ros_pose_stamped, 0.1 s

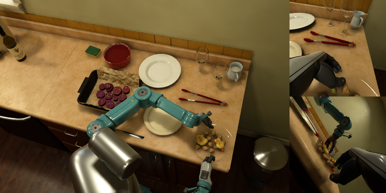R 538 -117 36, 63 30 -71, 43 63 65, 26, tips 16 26 124, 21 68 125, 4 67 125. L 655 68 36, 48 -49 -73, -23 -87 44, 27, tips 15 -26 125, 21 -68 125, 4 -68 126. Camera 192 -435 1421, 14 52 -84, 89 -43 -12
right_pose: {position: {x: 0.5382, y: -0.1170, z: 0.0358}, orientation: {x: 0.329, y: 0.865, z: 0.274, w: 0.262}}
right_gripper: {position: 0.0262}
right_thumb: {thumb_x: 0.0156, thumb_y: 0.0263, thumb_z: 0.1245}
right_index: {index_x: 0.0211, index_y: 0.0677, index_z: 0.1253}
right_middle: {middle_x: 0.0040, middle_y: 0.0674, middle_z: 0.1253}
left_pose: {position: {x: 0.6552, y: 0.0685, z: 0.0363}, orientation: {x: 0.928, y: -0.052, z: 0.270, w: 0.251}}
left_gripper: {position: 0.0271}
left_thumb: {thumb_x: 0.0151, thumb_y: -0.0259, thumb_z: 0.1245}
left_index: {index_x: 0.0210, index_y: -0.0683, index_z: 0.1252}
left_middle: {middle_x: 0.0043, middle_y: -0.0676, middle_z: 0.1255}

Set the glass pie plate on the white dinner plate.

right_pose: {position: {x: 0.5382, y: -0.1163, z: 0.0343}, orientation: {x: 0.329, y: 0.865, z: 0.273, w: 0.263}}
right_gripper: {position: 0.0138}
right_thumb: {thumb_x: 0.0156, thumb_y: 0.0373, thumb_z: 0.1215}
right_index: {index_x: 0.0211, index_y: 0.0607, index_z: 0.1233}
right_middle: {middle_x: 0.0040, middle_y: 0.0634, middle_z: 0.1233}
left_pose: {position: {x: 0.6548, y: 0.0670, z: 0.0349}, orientation: {x: 0.928, y: -0.052, z: 0.270, w: 0.251}}
left_gripper: {position: 0.0150}
left_thumb: {thumb_x: 0.0161, thumb_y: -0.0369, thumb_z: 0.1225}
left_index: {index_x: 0.0210, index_y: -0.0613, index_z: 0.1242}
left_middle: {middle_x: 0.0043, middle_y: -0.0636, middle_z: 0.1245}
